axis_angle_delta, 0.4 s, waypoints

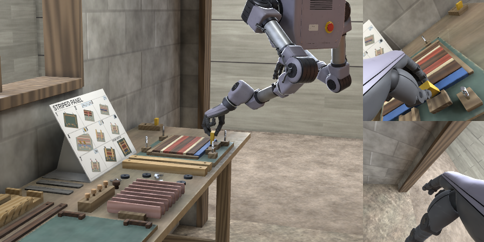R 480 -340 237, 0 0 -100, 100 0 0, 96, tips 15 -12 123, 26 105 124, 5 106 125, -16 106 122, -40 102 103. L 159 337 85, 10 2 -100, -77 -64 -9, 9, tips 15 -34 124, 21 -59 125, 5 -58 126, -12 -43 55, -28 -40 51. Base. Camera -1678 1656 597, 83 -52 -20, -53 -85 1

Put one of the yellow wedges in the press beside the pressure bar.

right position: 0.0 0.0 0.0; thumb: 0.0 0.0 0.0; index: 0.0 0.0 0.0; ring: 0.0 0.0 0.0
left position: 0.0 -0.4 -0.7; rotation: 0.72 0.69 0.01 3.6; gripper: 0.0; thumb: 0.5 -3.5 -1.7; index: -0.1 1.8 -0.8; middle: 0.0 1.9 -1.0; ring: 0.0 0.0 0.0; little: 0.0 0.1 0.0
base: 0.0 0.0 0.0
